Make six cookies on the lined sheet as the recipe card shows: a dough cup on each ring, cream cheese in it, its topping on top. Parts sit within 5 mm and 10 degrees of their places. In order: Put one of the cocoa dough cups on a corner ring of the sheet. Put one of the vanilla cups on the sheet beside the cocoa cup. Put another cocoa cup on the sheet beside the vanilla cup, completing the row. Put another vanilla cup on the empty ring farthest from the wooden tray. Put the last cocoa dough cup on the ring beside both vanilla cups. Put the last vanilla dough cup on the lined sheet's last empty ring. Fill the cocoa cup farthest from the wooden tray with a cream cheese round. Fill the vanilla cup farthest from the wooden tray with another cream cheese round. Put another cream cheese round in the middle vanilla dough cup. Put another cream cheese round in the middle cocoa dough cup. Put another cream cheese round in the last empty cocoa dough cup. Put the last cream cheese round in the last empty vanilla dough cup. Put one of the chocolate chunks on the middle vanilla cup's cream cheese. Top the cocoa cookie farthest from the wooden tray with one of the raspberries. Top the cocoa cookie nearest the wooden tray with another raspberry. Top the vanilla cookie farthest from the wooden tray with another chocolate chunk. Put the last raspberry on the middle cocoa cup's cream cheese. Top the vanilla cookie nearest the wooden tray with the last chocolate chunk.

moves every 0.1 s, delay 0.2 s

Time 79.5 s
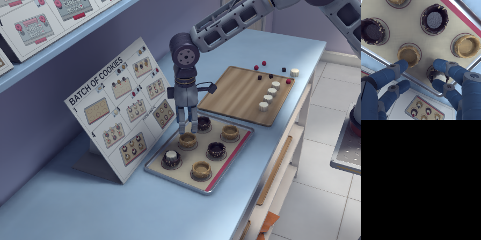C537 R499697505499600500512500401038t518473647i518527647m482526646r482474646e583590515

R544500536
R545500536
R545500536
R545500535
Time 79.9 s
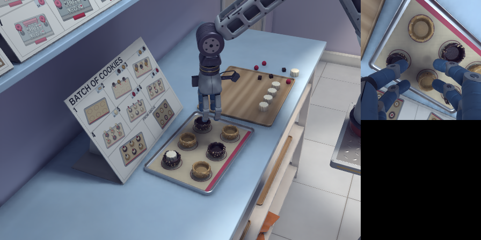C537 R517697520499600500512500401038t518473647i518527647m482526646r482474646e596581521

R544500535
R544501536
R544502536
R545504536
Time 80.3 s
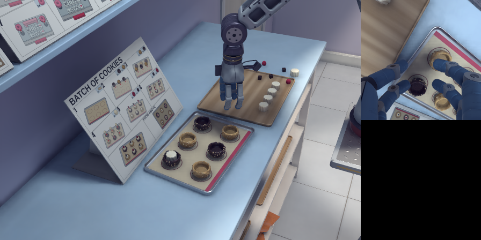C537 R535697534499600500512500401038t518473647i518527647m482526646r482474646e609575527

R544507535
R540511532
R534514527
R523515518
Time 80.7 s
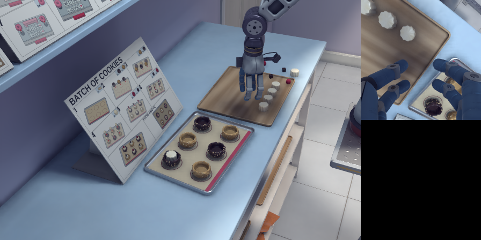C537 R553699548499600500512500401038t518473647i518527647m482526646r482474646e619571531

R512513510
R504508503
hold
hold
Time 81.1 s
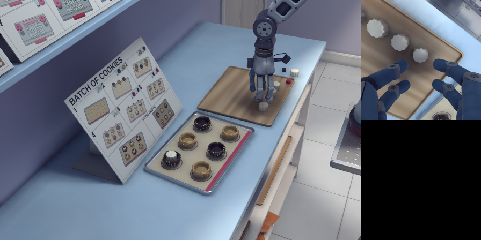C537 R559704553500600500512500401038t518473647i518527647m482526646r482474646e620571533

R500500500
hold
R499505500
R498512500
R498521500
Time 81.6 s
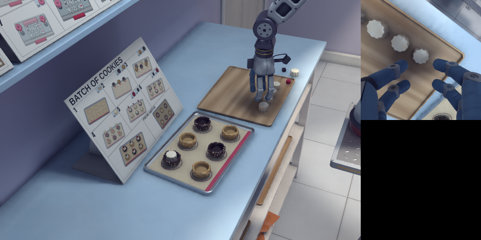C537 R559705553500600500512500401038t518473647i518527647m482526646r482474646e619572533

R499526500
R500525500
R500518500
R500510500t500505500i500496500m500497500r500503500
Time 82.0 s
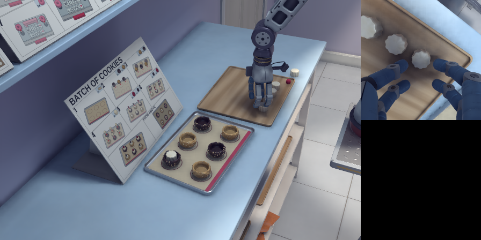C537 R558714553500600500512500401038t518473647i518527647m482526646r482474646e611575536

R500505500t500508500i500493500m500494500r500506500
Rt500510500i500490500m500491500r500510500
Rt500503500i500495500m500490500r500510500
Rt500503498i500496498m500499499r500501499
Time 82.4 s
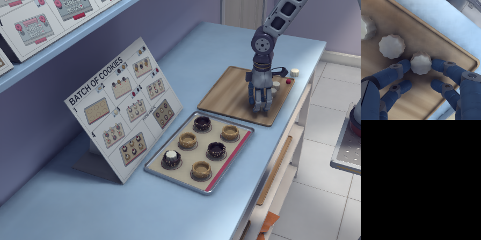C537 R558717553500600500512500401028t518479648i518523647m482521646r482479646e609576536

hold
R500497500
R500491500t500503499
R499480499
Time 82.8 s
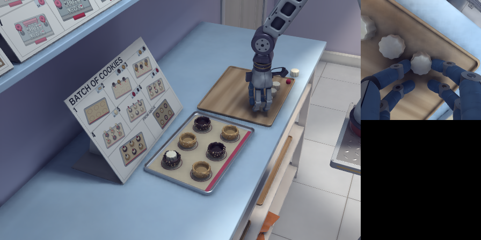C537 R559717553500600500512500401028t518479647i518523646m482519645r482481646e609576536

R498468496
R492460489
R485460480
R477467470
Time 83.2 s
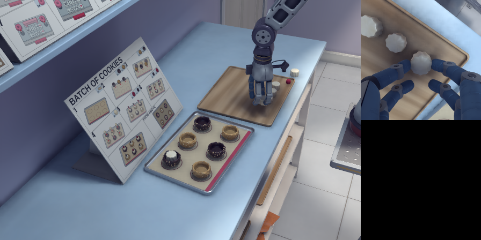C537 R557705551500600500512500401028t518479647i518523646m482520645r482481646e618572532

R472477462
R468488457
R467495456
R467499455
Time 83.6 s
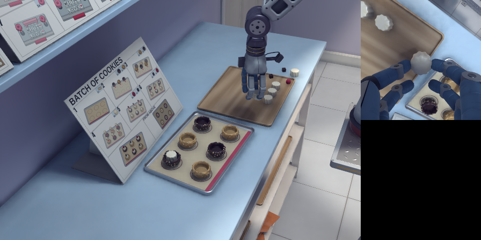C537 R547695537500600501512501401028t518479647i518523646m482520645r482480646e619571527

R467500455
R467500455
R466500456
R467500455
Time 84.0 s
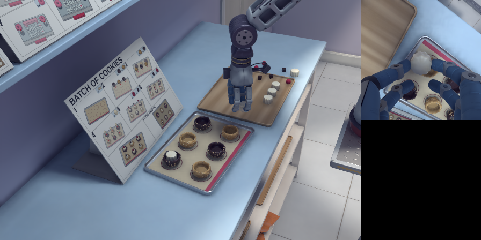C537 R533695519500600501512501401028t518479647i518523646m482520645r482480646e609575521

R467501455
R467501455
R466501456499500500500
R466501456
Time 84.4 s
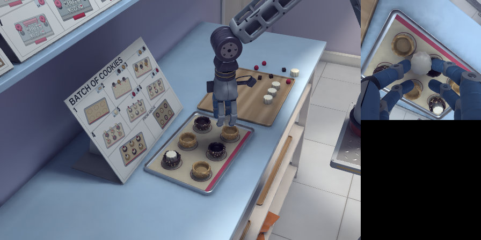C537 R520695501500600501512501401028t518479647i518523646m482520645r482480646e598580514

R467503456
R469506457
R472508461
R478510470
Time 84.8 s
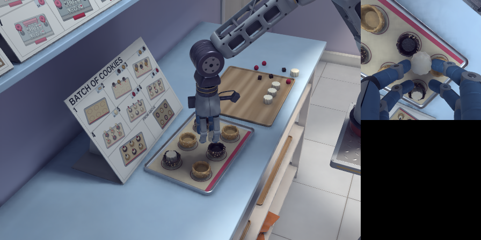C537 R507696483501600501512500401028t518479647i518523646m482520645r482480646e587589505

R486510481
R493508491
hold
R499501500
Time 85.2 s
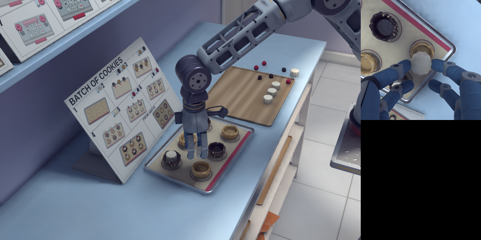C537 R500700474501600500512500401028t518479647i518523646m482520645r482480646e581595500

hold
hold
R500508500
R500516501
R500524501
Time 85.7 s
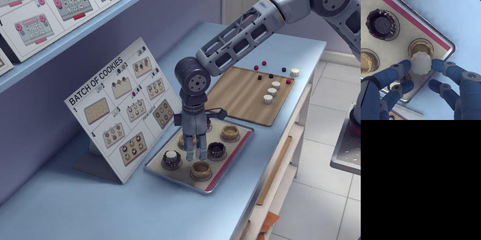C537 R500700474500600500512500401028t518479647i518523646m482520645r482480646e580596500

R500525500t500502499i500497499
R500521500t500501500i500499500
R500513500t500499500i500501500
R500507500m500501500r500499500
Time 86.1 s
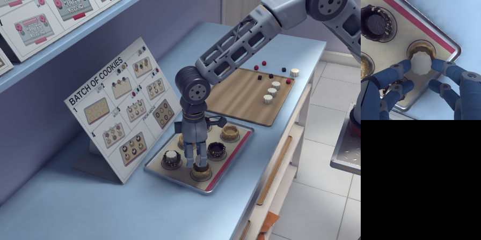C537 R500710474500600500512500401028t518479646i518523646m482520645r482480646e577599499

R500504500t500499500i500501500m500502500r500498500
Rt500499500i500501500m500502500r500498500
Rt500497500i500503500m500504500r500496500
Rt500496500r500496501
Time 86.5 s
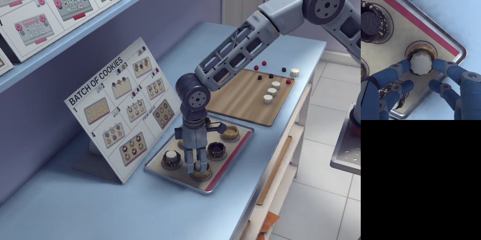C537 R500713474500600500512500401031t518477647i518524647m482521645r482479646e576600499

R500499500i500501500m500504501r500496501
R500493500t500499500
R501485501
R505473506r500499500
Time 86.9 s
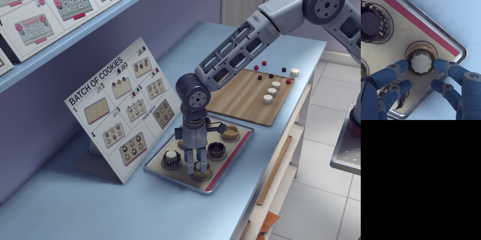C537 R500712474500600500512500401037t518473647i518527647m482525646r482475646e577599499

R510466514m500501500
R519468527
R527478538
R533488546
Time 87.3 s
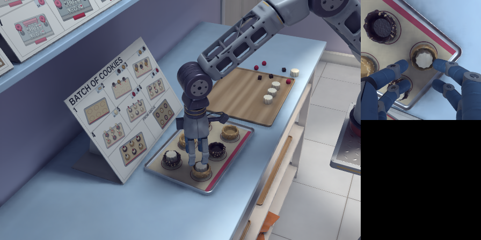C537 R503701478500600500512500401037t518474647i518526647m482526646r482474646e584592503

R535494548
R535498549
R535499548
R535500548
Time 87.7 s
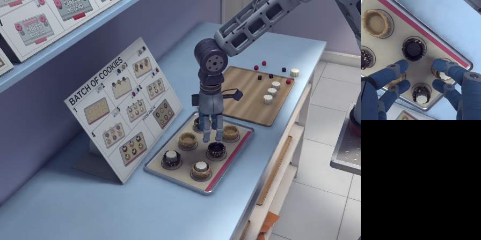C537 R516697496500600500512500401037t518474647i518526647m482526646r482474646e596582513

R535500548
R535500549
R535500549
R535500549
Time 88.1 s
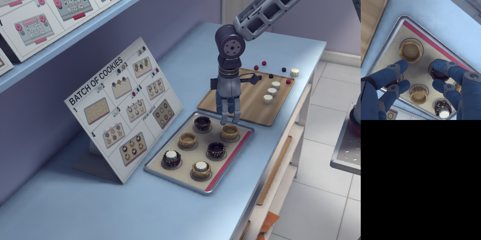C537 R530696516500600499512499401037t518474647i518526647m482526646r482474646e607576521

R534501548
R535501548
R535502549
R535504549
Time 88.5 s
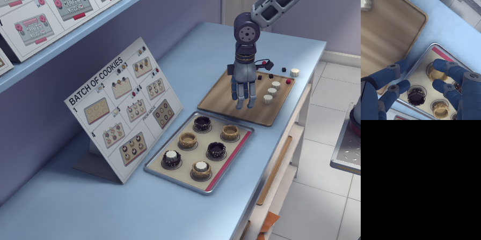C537 R544697536500600499512499401037t518474647i518526647m482526646r482474646e617572528

R534507548
R532510544
R528514538
R518515526
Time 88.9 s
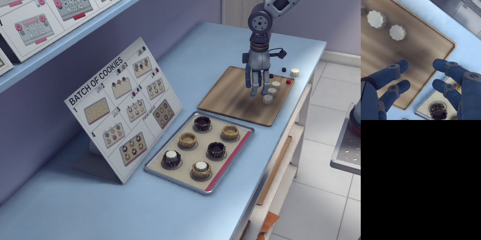C537 R558699555500600499512499401037t518474647i518526647m482526646r482474646e623570533

R510514514
R503509505
hold
hold
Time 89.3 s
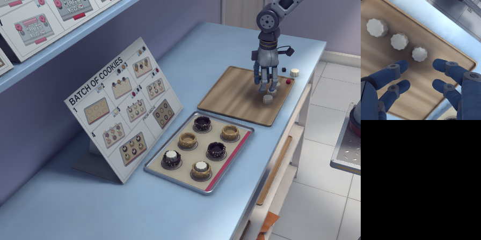C537 R565704564500600499512499401037t518474647i518526647m482526646r482474646e622571537

hold
R499508499
R499517499
R499525499
